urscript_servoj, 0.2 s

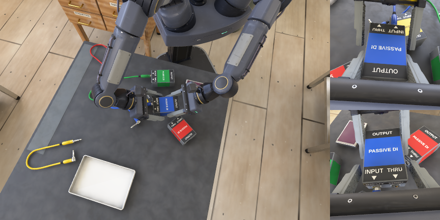R joints 19 45 -40 80 55 89 34, 464 -384 79, 21 76 -62, 97 -26 0, 86. L joints -35 80 5 49 38 49 87, 474 -345 80, -21 -77 -60, -97 26 0, 65. Torso joints 499. Camera 726 -466 766, -33 13 -93, 35 94 1
servoj([0.3319, 0.7934, -0.7055, 1.3934, 0.9546, 1.5515, 0.5897]) # right
rq_move(55) # right
servoj([-0.6091, 1.4013, 0.0895, 0.8610, 0.6718, 0.8485, 1.5207]) # left
rq_move(105) # left
set_torso([0.499])

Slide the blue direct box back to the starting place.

servoj([0.3400, 0.7973, -0.7007, 1.3885, 0.9586, 1.5588, 0.5867]) # right
rq_move(148) # right
servoj([-0.6065, 1.3999, 0.0924, 0.8631, 0.6742, 0.8480, 1.5170]) # left
rq_move(128) # left
